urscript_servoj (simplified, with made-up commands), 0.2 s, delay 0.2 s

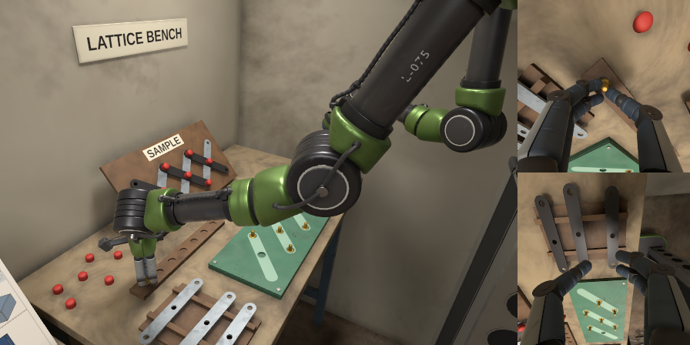R joints 34 -17 111 25 -62 139, 372 -369 119, -1 0 -100, -100 -2 1, 34, tips 0 -26 145, 12 25 146, -12 25 146. L joints 15 18 55 41 -58 102, 585 294 23, 0 0 -100, 71 -70 0, 2, tips 0 11 145, 12 -10 147, -12 -6 146. Torso joints 816. Base. Camera 119 702 613, 39 -79 -47, -88 -46 5
right: servoj([0.5980, -0.3054, 1.9453, 0.4312, -1.0889, 2.4275])
right: rq_move(186)
right: set_thumb([0.000, -0.026, 0.145])
right: set_index([0.012, 0.025, 0.146])
right: set_middle([-0.012, 0.025, 0.146])
left: servoj([0.2663, 0.3137, 0.9668, 0.7186, -1.0148, 1.7839])
left: rq_move(251)
left: set_thumb([0.000, 0.011, 0.145])
left: set_index([0.012, -0.010, 0.147])
left: set_middle([-0.012, -0.006, 0.146])
set_torso([0.816])
set_base([0.000, 0.000, 0.0000])

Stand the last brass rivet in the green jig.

right: servoj([0.5990, -0.3059, 1.9459, 0.4320, -1.0892, 2.4264])
left: servoj([0.2009, 0.1583, 1.2645, 0.6524, -1.0847, 1.9453])
left: rq_move(255)
left: set_thumb([0.000, 0.003, 0.142])
left: set_index([0.012, -0.001, 0.144])
left: set_middle([-0.012, -0.002, 0.143])
set_base([0.000, 0.000, -0.0003])
